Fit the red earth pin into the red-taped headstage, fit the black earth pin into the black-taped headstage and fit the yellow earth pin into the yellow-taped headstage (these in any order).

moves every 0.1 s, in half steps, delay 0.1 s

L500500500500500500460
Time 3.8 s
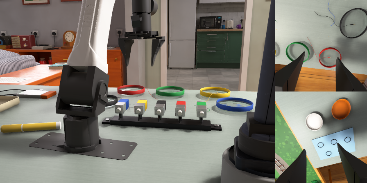C514 R640529398498600498405499532075 L501531444501600499405501531075

L497504510500518500460
L490510523502544500460
L482516536504578501466
L476520551504606501500
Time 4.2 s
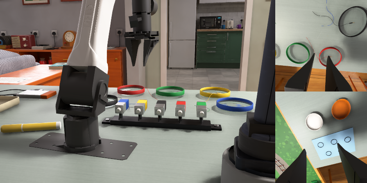C514 R640529398498600498405499532075 L500531445501600499409501542015

L474526561504624503500
L478528567504634503500
L485526571504632503500
L493522570504622503500
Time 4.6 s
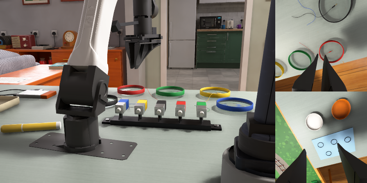C514 R640529398498600498405499532075 L496534451500600499442501582015

L500518565504606501500
L505516559504590501500
L504518551504576501500
L507524546502566502500
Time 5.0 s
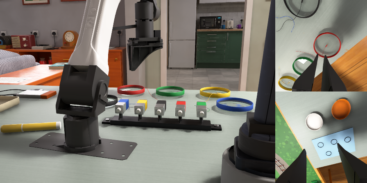C514 R640529398498600498405499532075 L495536457500600500478500597015

L507538535502556502500
L505554523497542504500
L500564510495530503500
L496568497
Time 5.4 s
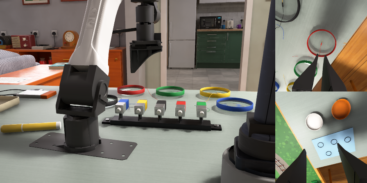C514 R640529398498600498405499532075 L496540461500600500502500600015

L497560493
hold
L501526504500506502500
hold
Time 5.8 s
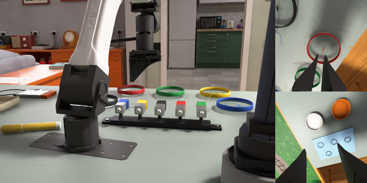C514 R640529398498600498405499532075 L495546460499600498505502600015

hold
L503522507502504502500
L504532511504502503500
L506542511506502503500
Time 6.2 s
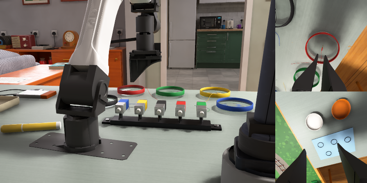C514 R640529398498600498405499532075 L495546461499600499506501600015

L507548507
L506548503504500503500
L506546499
L505542497
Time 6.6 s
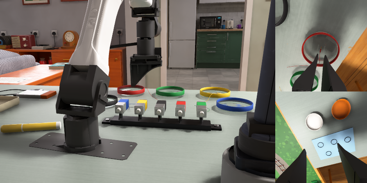C514 R640529398498600498405499532075 L496551461499600502506498600015

L505534497499498504500
L504528499
L502522498
hold
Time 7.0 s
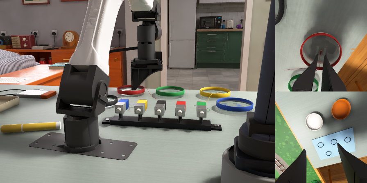C514 R640529398498600498405499532075 L496553461499600502506498600015

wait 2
L496518487493498505500
L495518483491498507500
L496520487493498505500
L497524491495500505500
L499524494497500504500
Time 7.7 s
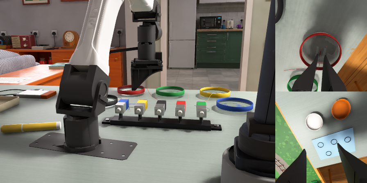C514 R640529398498600498405499532075 L496553461499600502505498600015

L499526494
L499530492495500503500
L499530492
hold
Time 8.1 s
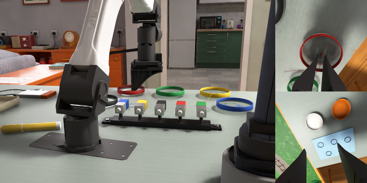C514 R640529398498600498405499532075 L496554461499600502506498600015

hold
hold
L499524492495500503485
hold
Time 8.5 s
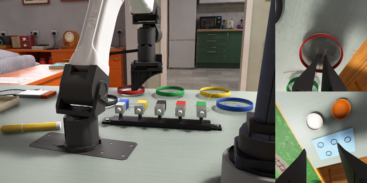C514 R640529398498600498405499532075 L496555461499600502506498600014

hold
L500524488
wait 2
L498478486495494503500
L497436481497488504500
L509410471499470504500
L524396459505450505500
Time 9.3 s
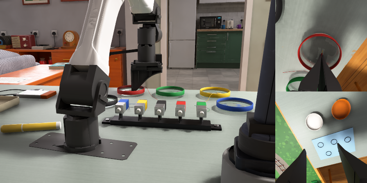C514 R640529398498600498405499532075 L496553460498600501503499600002

L543412432511426508500
L556442399510408512500
L564468376510394514500
L563488364510384514500
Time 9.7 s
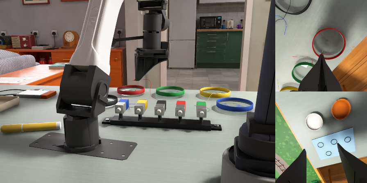C514 R640529398498600498405499532075 L501543455496600504482495598002

L566496360514380514500
L569492367520378513500
L569486377526380512500
L566484389529384510500
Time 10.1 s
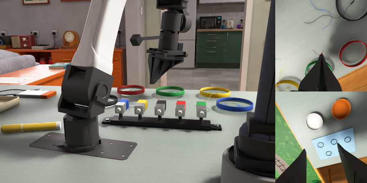C514 R640529398498600498405499532075 L513543433486599503436489576002

L556486399529392509500
L548492412529404507500
L543500428526422500500
L541506444523438493500
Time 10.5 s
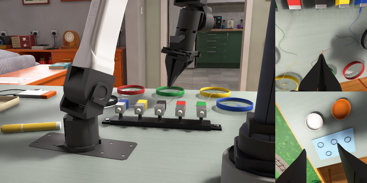C514 R640529398498600498405499532075 L523542419481598507411480540002

L530514450514458488500
L521520455507474481500
L508516463501486482500
L500508474496494483500
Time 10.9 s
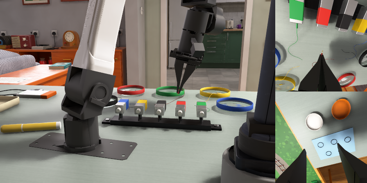C514 R640529398498600498405499532075 L526544411481598508405479523002

L502498484498498484500
L502496490498498486500
L501494492500500488500
hold
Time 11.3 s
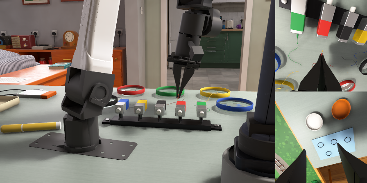C514 R640529398498600498405499532075 L525546408486599506403485521002

hold
hold
L515502484494506485500
L525508469491510476500
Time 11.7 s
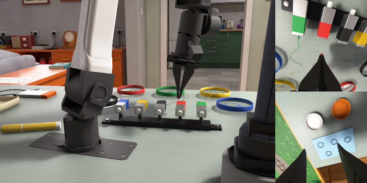C514 R640529398498600498405499532075 L525546407488599506403487521002

L519508467490510474500
L510504473491506478500
L505498483495504481500
L503496490
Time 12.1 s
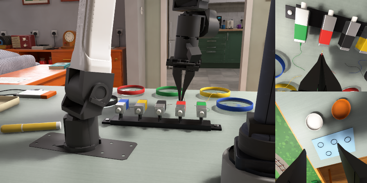C514 R640529398498600498405499532075 L526547403495600501403494523002

L501496494498502488500
hold
hold
L503494496500502490500
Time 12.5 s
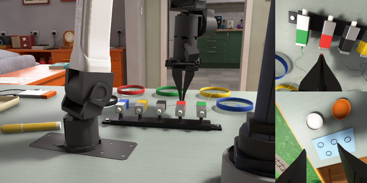C514 R640529398498600498405499532075 L526547402499600500403499524002

L503494492500502486500
L502494490498502486500
L500494490498500486500
L499496492
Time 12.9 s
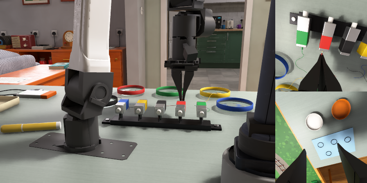C514 R640529398498600498405499532075 L526547401502600499403502524002

L499496492
L499496494499502492500
hold
hold
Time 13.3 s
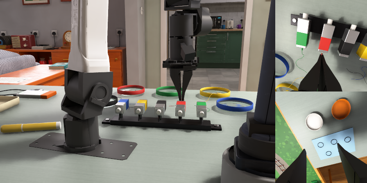C514 R640529398498600498405499532075 L526547400505600499403505523002

L495496481491502495500
L489494464485504494500
L482494447476504496500
L474492431472504498500
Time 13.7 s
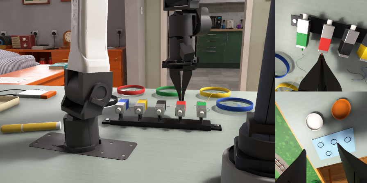C514 R640529398498600498405499532075 L526547400506600498403507524002

L468492418465504503500
L459490409461502506500
L457490408458502508500
hold
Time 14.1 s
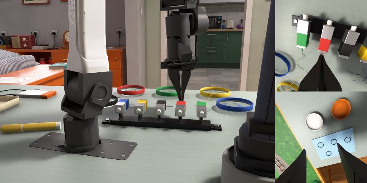C514 R640529398498600498405499532075 L526547399509600499403509524002

hold
L467494436466502513500
L475496464473502516500
L479496491479502531500
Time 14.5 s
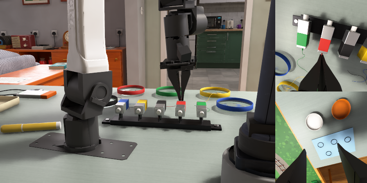C514 R640529398498600498405499532075 L526547399510599498403510523002

L484496514483500546500
L494498527484502552500
L504498537490502549500
L510494530494502525500
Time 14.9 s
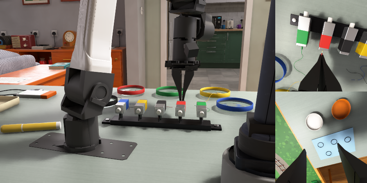C514 R640529398498600498405499532075 L527547402495599490403497524002

L506494511495502503500
L497492493493500493500
L492492487494500489500
L491492482494500487500
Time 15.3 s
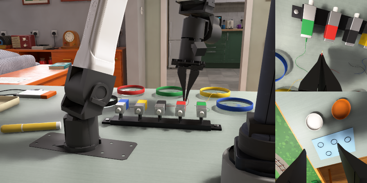C514 R640529398498600498405499532075 L528548405490599489403493524002

L490492486496500487500
L495492491
hold
hold
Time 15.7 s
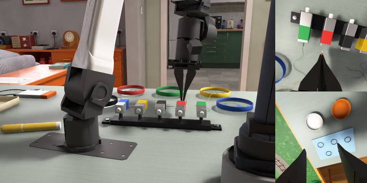C514 R640529398498600498405499532075 L527547403493599486403496524002

hold
L500494498501502492500
L497492495
L495492493500502490500
L497492493
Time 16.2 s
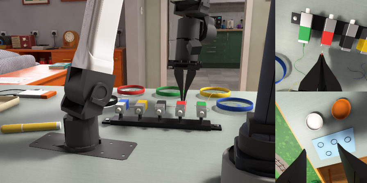C514 R640529398498600498405499532075 L527547402494599486403497524002

L499494496500502490500
hold
hold
L502494500
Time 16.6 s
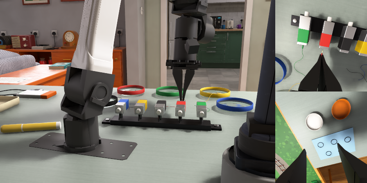C514 R640529398498600498405499532075 L526547401496599485403499525002

L502494500499500494500
L503494496499500492500
L503494494498500488500
L499494492498500488500
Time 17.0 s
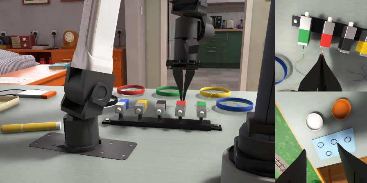C514 R640529398498600498405499532075 L526547401497599485403501525002

L498494490498500488500
L497494491498500488500
L499496494
hold
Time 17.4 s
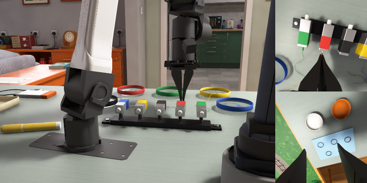C514 R640529398498600498405499532075 L526547400501599484403505524002

hold
L499496496
L496494497
L494494497
L493494493
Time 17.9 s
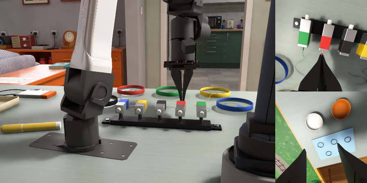C514 R640529398498600498405499532075 L526547400502599483403506524002

L492494489498500498500
L492492485496500499500
L493492483
hold
hold
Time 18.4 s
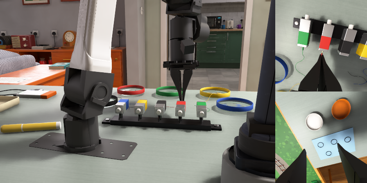C514 R640529398498600498405499532075 L526547400502599484403506524002

L488490474490500498500
L484488461484502496500
L478484446476502496500
L474482431468502497500
L466478418461502502500
L459476409456502507500
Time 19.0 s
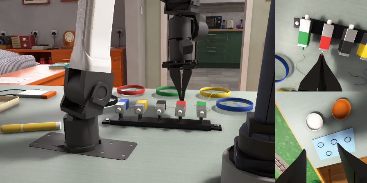C514 R640529398498600498405499532075 L526547400505599484403509524002

L456476406
L455476408458502512500
L455476408
hold
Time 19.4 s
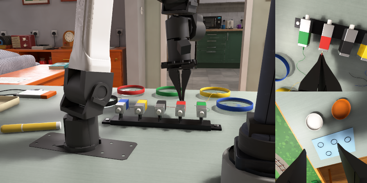C514 R640529398498600498405499532075 L526547399508598484404512524002

hold
L462486442468500513500
L470496473481498515500
L477504505504496527500
L485510530526494538500
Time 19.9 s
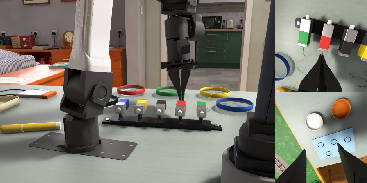C514 R640529398498600498405499532075 L526547399508598483403512523002

L496508542540496545500
L509502546547500540500
L515494535534500517500
L509490518518500499500
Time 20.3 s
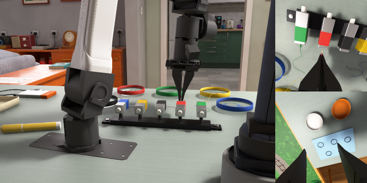C514 R640529398498600498405499532075 L526548403492600498403493525002

L499492504505500491500
L499494496502500486500
L495494491500500486500
L495494491498500488500
